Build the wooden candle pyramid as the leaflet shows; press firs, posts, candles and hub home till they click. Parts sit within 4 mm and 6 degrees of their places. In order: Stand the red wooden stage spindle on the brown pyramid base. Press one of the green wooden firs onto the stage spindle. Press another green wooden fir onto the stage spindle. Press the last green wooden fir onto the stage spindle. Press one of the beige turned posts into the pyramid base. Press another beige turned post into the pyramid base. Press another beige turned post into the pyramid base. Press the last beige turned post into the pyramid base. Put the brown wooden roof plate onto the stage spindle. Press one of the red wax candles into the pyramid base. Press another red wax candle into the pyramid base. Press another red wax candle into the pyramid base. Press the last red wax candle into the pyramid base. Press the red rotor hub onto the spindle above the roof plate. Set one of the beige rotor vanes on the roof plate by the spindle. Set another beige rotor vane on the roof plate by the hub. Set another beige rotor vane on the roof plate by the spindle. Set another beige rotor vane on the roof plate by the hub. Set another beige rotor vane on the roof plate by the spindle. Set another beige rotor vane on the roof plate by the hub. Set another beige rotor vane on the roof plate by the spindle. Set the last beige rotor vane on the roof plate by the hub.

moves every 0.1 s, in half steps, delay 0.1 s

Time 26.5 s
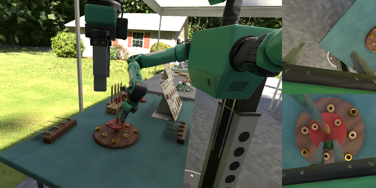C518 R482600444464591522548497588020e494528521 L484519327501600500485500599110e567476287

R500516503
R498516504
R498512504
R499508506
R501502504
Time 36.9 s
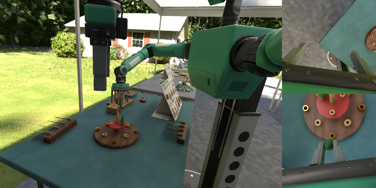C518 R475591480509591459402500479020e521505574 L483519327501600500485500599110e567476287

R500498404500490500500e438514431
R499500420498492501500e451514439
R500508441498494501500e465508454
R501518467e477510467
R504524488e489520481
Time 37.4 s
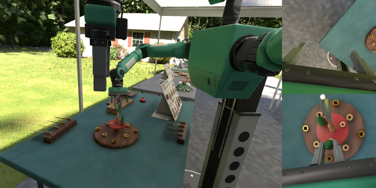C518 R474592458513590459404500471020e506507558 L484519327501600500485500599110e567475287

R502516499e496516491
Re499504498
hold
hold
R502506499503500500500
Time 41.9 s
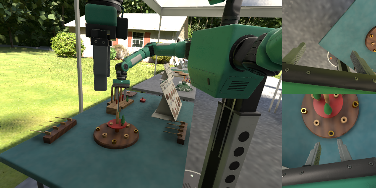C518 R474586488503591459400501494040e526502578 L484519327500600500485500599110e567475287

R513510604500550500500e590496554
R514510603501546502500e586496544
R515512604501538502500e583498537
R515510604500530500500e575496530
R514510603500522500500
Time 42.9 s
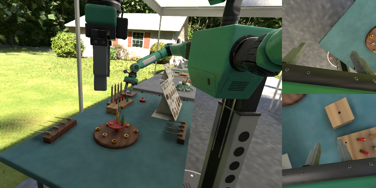C518 R481592545478591464415500552040e569500598 L483519327501600500485500599110e567475287

R513510604500512500500
R512512602500510500500
R511514595500508500500
R509516582500508500500e509504499
R505520558501506502500e496506498
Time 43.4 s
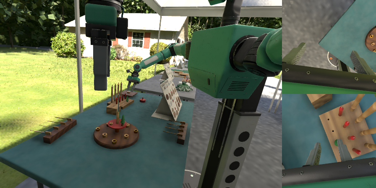C518 R484595573475591466420500560040e578498599 L484519327501600500485500599110e567475287

R499524533501504502500e483504497
R495528506e473504497
R494530492
R496520491
hold
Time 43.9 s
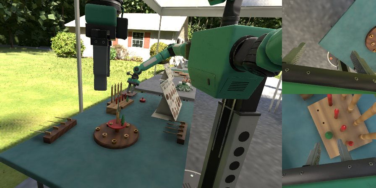C518 R483603581473590467422500563040e574499599 L483519327501600500485500599110e567476287

hold
hold
hold
hold
R500496497
R500496497
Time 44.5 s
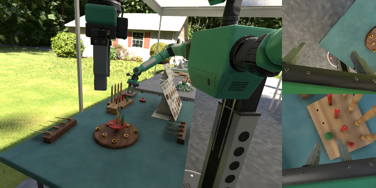C518 R483604580473591467422500563040e573500599 L483519327501600500485500599110e567476287

hold
hold
R497510492
R495524486
R493534483502500499500
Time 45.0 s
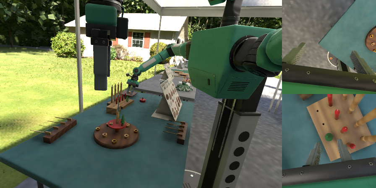C518 R482605579473590467422499563040e572500599 L484519327500600500485500599110e567476287

R491536484
R492534486500502500500
R494530487
R496524491500500500500
R497516492
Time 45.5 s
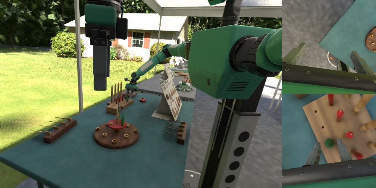C518 R480615576473591468423500563040e564502597 L483519327501600500485500599110e567476287

R499508496
hold
hold
R502496499500500500460
hold
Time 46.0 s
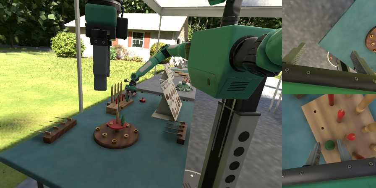C518 R479617575473591468423500563040e561503596 L483519327501600500485500599110e567476287

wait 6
R503498500
hold
hold
hold
R502480499
R503462498
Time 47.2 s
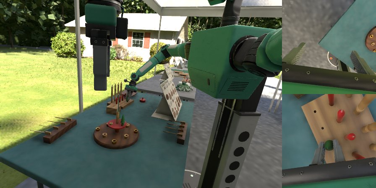C518 R479617575473591468423500563020e561503596 L483519327501600500485500599110e567476287

R503454490500496500500
R504456478500490500500
R502462444500474500500
R504468416500460500500
R501470398500452500500
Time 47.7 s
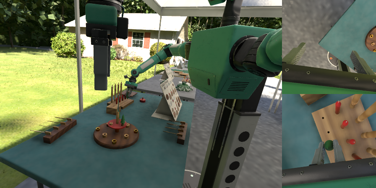C518 R480607569477591465417500556020e566501597 L484519327500600500485500599110e567476287

R498472394500450500500e451498490
R495472390500448500500e438496485
R492472393500446500500
R492474395500446500500
R489474395499446498500
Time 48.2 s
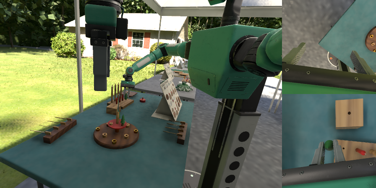C518 R478600541495591459401500511020e554501594 L483519327501600500485500599110e567476287

R485474396497446500500
R482474395498446501500e405498450
R481474398500446500500e401494440
R478474400500444500500e404494434
R478476400500442500500e404500424
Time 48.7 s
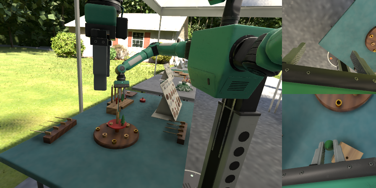C518 R473593512517591461408500460020e531500582 L483519327501600500485500599110e567476287

R476476401498442501500e405500415
R476478401498442501500
R476478401500442500500
R481482401500440500500
R485490400501440502500e426506383
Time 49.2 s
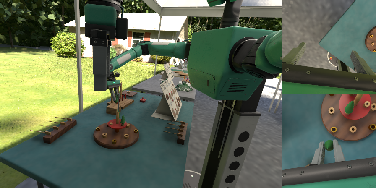C518 R466587485535591476443500418020e507501559 L483519327500600500485500599110e567476287

R491494398500438503500e437504380
R497498399498438501500e445508377
R505508400498438501500e455514375
R511514406500442500500e466520380
R517518417498450501500e477518396
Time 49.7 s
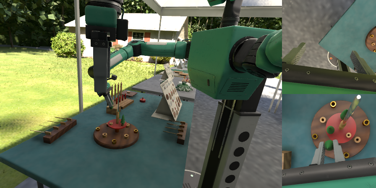C518 R464587458542591499498500400020e491503528 L484519326501600500485500599110e567476287

R522532438500460503500e486524414
R513532464500478503500
R508534487500492500500
R503520500
R502506503
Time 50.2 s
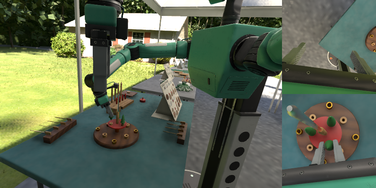C518 R467595443540591513529501404020e488508509 L484519326500600500485500599110e567475287

hold
hold
hold
hold
R501498504
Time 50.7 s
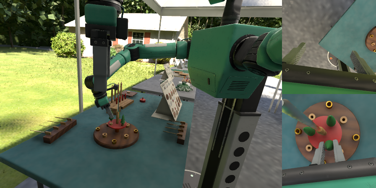C518 R467596443540591512529500404020e488508509 L484519326500600500485500599110e567475287

R500498507
hold
hold
hold
R504506502500500503500
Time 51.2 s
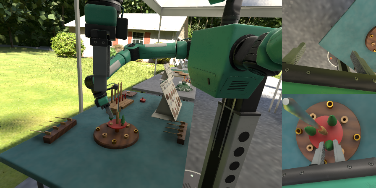C518 R467596443540591512528500404020e488508510 L484519327501600500485500599110e567475287

R505514504501500504500
R503516505
R501512502
R501512502
R502514503
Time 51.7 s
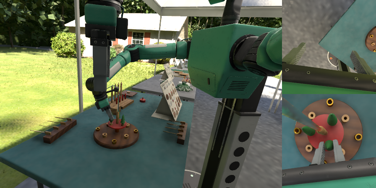C518 R467599444539591513529501404020e488510509 L484519327501600500485500599110e567475287

R504516502
R504516502
R506514505
R506512505
R506506505
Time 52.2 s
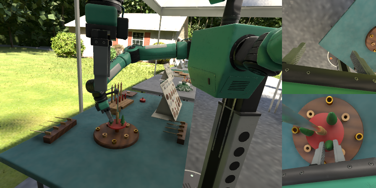C518 R467601443538591513529501404020e489512509 L484519326500600500485500599110e567475287

R506500505
R503496505
R502492503
R502492503
Re498494494
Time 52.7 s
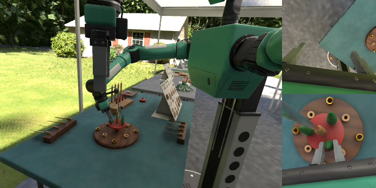C518 R467601444539591513529501404020e489511509 L483519327501600500485500599110e567475287

hold
hold
hold
R504496502497500500514
hold
R501498502
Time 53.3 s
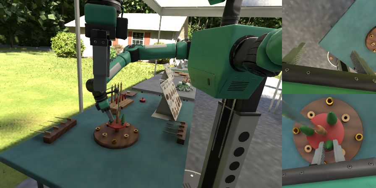C518 R467600444539591512528501404022e488510510 L484519326501600500485500599110e567475287

hold
R501496502
R494480499
R486460498
R479446495
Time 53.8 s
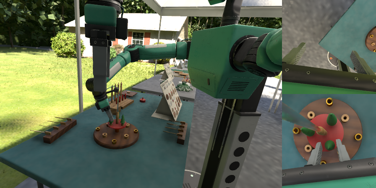C518 R466599443539591512528500404034e488510510 L483519326501600500485500599110e567475287

R477440495501502502500e496470488
R480448500501516502500e498474501
R483458504500534503500e501480519
R489470508498550504500e504488537
R493478507499560506500e507490544
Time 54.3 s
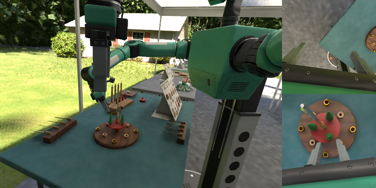C518 R461585442539592507516501401034e488503511 L484519326501600500485500599110e567476287

R497486510501564504500e508494546
R494484509502564506500e509488543
R494488509502564506500e509484540
R495488511501564504500
R496492518502564503500
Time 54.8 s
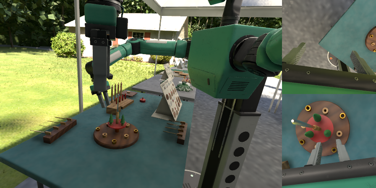C518 R459581444531594486458501409034e490498524 L483519327501600500485500599110e567475287

R495492523505564504500e513484540 Le495502503
R492490530505564504500e515474538
R491490536505564504500e516476540
R493490545505564504500e520476545
R493490552505564504500e520474542
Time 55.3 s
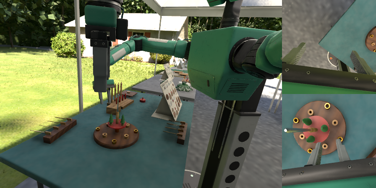C518 R456579451515596475414501450034e495493537 L484519327501600500485500599110e567476287

R496494560506564501500e523478543
R492490562506564501500e523476540
R492492567507564500500e524474537
R492492572506562498500e524476534
R492492575506564498500e527482537
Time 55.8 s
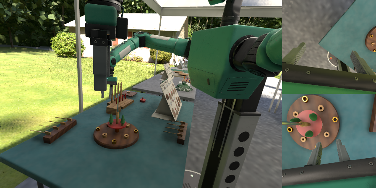C518 R454577466498597476400500508034e501485550 L484519327501600500485500599110e567475287

R491490577506564498500e530504545
R492490579506564498500e530512545
R494494581505564497500e528500536
R495492580505564497500e527508535
R494492581505564497500e528520536
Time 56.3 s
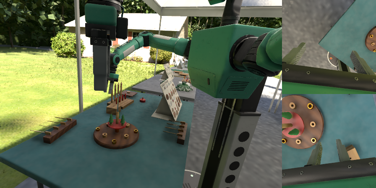C518 R451575487488598485423500563034e510483562 L484519327500600500485500599110e567475287

R495492582504564495500e528510532
R496492584504564495500
R496490581504564495500
R498492583503564493500
R496492584501564494500e520500518
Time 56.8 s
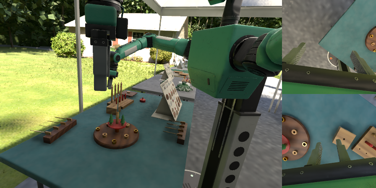C518 R450573510487599496473500596034e519485572 L484519327501600500485500599110e567475287

R495494582501564494500e521508519
R496492581501564494500e522518521
R499494582499564496500
R496494581499564496500
R498494580498562494500
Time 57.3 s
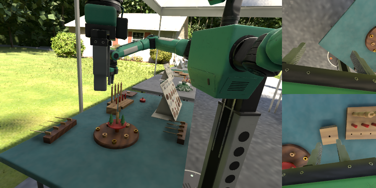C518 R449572532493600502533500594034e527488579 L483519327501600500485500599110e567475287

R498494580497564495500
R495496580497564495500
R496498577497562495500e509502506
R498500573496558498500e509500506
R499508557497546500500
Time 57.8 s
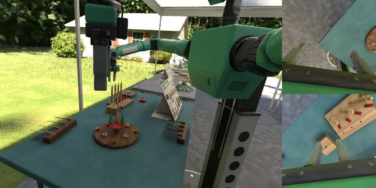C518 R447571554500600501581500559034e532490582 L483519327500600500485500599110e567475287

R501518539499532498500
R501528519500516500500
R501534504
R502522499500500500500
R502506499
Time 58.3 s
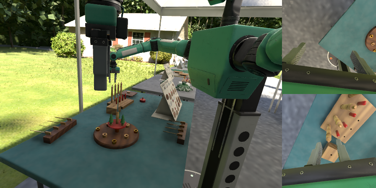C518 R447578563500600500593500536034e532492583 L483519327501600500485500599110e567475287

R502498499
hold
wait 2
R503498498
R504498495
hold
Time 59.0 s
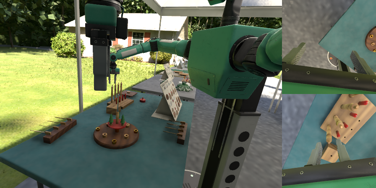C518 R447579563501600500593500536034e532492583 L483519327501600500485500599110e567475287

R502496499
hold
hold
R503512500
R501526502501502502500
R501536502
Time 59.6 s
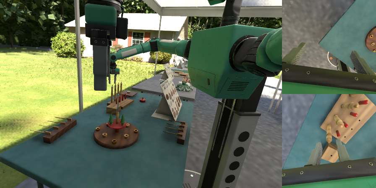C518 R447579563500600500593500536034e532493583 L484519327501600500485500599110e567475287

R503538500
R502534499e485506489
R502530499
R503522498
R504518499
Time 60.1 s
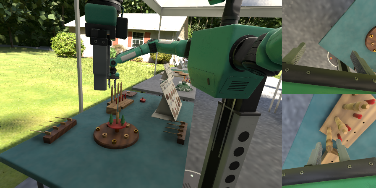C518 R446589563500600500594500535034e529495581 L483519327500600500485500599110e567475287

hold
R502502499
hold
R502496499500500500465
hold
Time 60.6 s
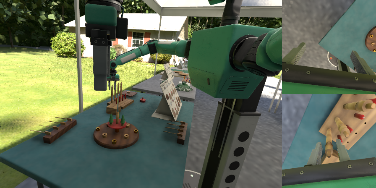C518 R447592563500600500594500535034e528496581 L483519327501600500485500599110e567475287

hold
hold
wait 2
R503480500
R503462500
R502454499
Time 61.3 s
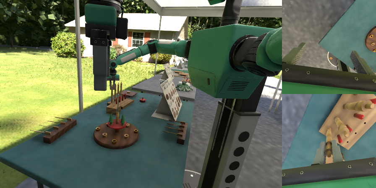C518 R447591563500600500594500535014e529496581 L483519327501600500485500599110e567475287

R503452493500498500500
R509452471500494500500
R515454445500488500500e502478499
R523460422500474500500
R531468406500462500500
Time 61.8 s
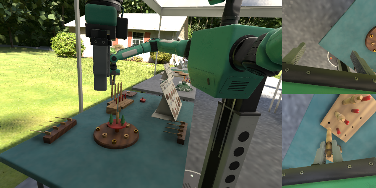C518 R448579557499600500592500539014e532492583 L483519327501600500485500599110e567475287

R538478402500454500500
R542486401500450500500e485490489
R545492401500450500500e480488485
R547494400500452500500e473488480
R548496402499454498500
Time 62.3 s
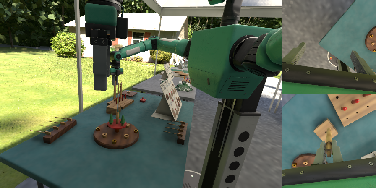C518 R458574531499600500567500574014e530489581 L483519327501600500485500599110e567475287

R548498402499456498500
R548498405500462500500
R549500404500464500500e457492464
R551500402497466500500e454486456
R549502404497470500500
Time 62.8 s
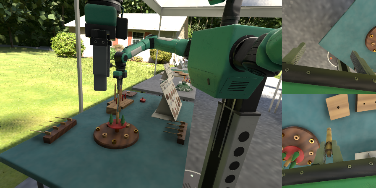C518 R470574504499600501534500594014e521487574 L483519327501600500485500599110e567475287

R549502404500472500500
R546502403500474500500
R548504405499476498500
R547508408499478498500e445498426
R541512419498482501500
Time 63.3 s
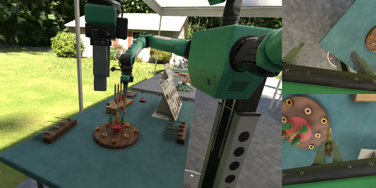C518 R483575478500600500508500600014e508486560 L483519327501600500485500599110e567475287

R532514438498488501500
R520522466499494498500
R506528488
R503520500
hold
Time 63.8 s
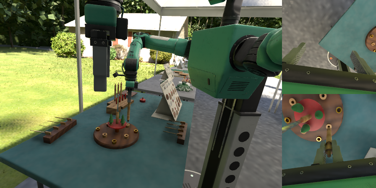C518 R489580463500600500498500600014e500488547 L484519326501600500485500599110e567475287

hold
hold
hold
hold
hold
R501500504
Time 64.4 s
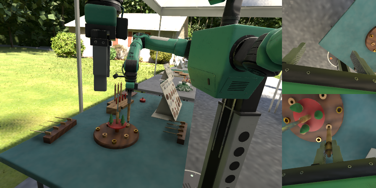C518 R489581464500600500498500600014e500488547 L484519327501600500485500599110e567475287

hold
hold
hold
R502506499
R500514497
R500516497
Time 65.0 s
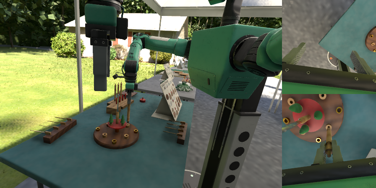C518 R489582464500600500498500600014e500489547 L484519327501600500485500599110e567475287

R500512500
R501510502
R503510500
R503512500e495500489
R503514500e495500489
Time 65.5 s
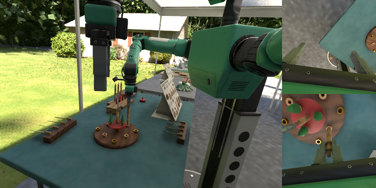C518 R489586463500600500498500600014e499491546 L484519327501600500485500599110e567475287

R501514502e498510497
R501514502
R501514502
R503520500
hold
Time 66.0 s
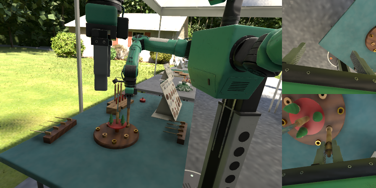C518 R489589463500600500498500600014e498492545 L484519327500600500485500599110e567475287

hold
R501514502
R501506502
R501500502
R503494500
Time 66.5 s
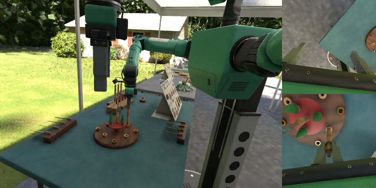C518 R489589463500600500498500600014e498492545 L484519327501600500485500599110e567475287

hold
hold
R503496500
R501498502500500500516
hold
hold
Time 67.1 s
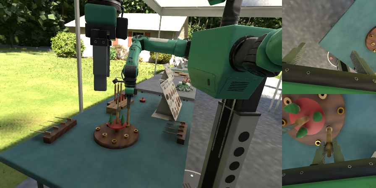C518 R489589463500600500498500600029e498492545 L484519327501600500485500599110e567475287

hold
R501496502
R503478500
R503458500
R501444502e506468505
R501440504500500500504e509464509
